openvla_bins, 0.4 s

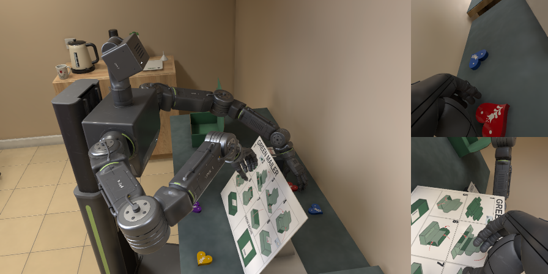R 128 114 1004, 45 80 39, 21 -52 83, 30, tips 13 18 104, 17 60 105, 3 60 105, -10 61 102, -23 62 92. L 362 195 1330, 2 85 53, -62 -40 67, 73, tips 12 3 104, 18 -82 106, 3 -82 105, -11 -82 102, -23 -82 89. Base. Camera 1662, -3 -85 -53

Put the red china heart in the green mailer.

128 128 128 128 128 128 94 128 128 128 128 128 128 128 128 128 128 128 128 128 128 128 128 131 130 128 128 128 229 128 128 128 128 128 128 128 128 128 128 128 128 128 128 128 128 128 128
